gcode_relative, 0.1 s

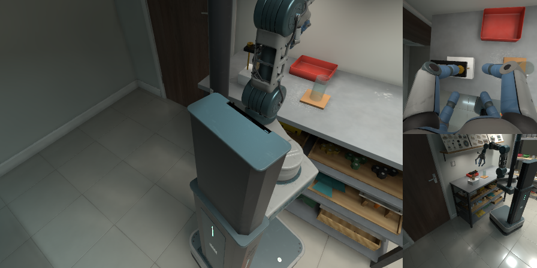R 440 324 1143, 24 30 -92, -40 -83 -37, 74, tips 0 -44 157, 49 0 158, 0 49 158, -49 0 158. Base. Camera -393 -228 1564, 39 57 -73, 80 -60 -5

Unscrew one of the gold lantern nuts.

G91 G1 X-1.8 Y9.6 Z-1.1 A-1.2 B0.7 C0.4 S53.3
M100 (thumb) 0.0 3.7 0.0
M100 (index) -3.4 0.0 0.0
M100 (middle) 0.0 -3.4 0.0
M100 (ring) 3.4 0.0 0.0
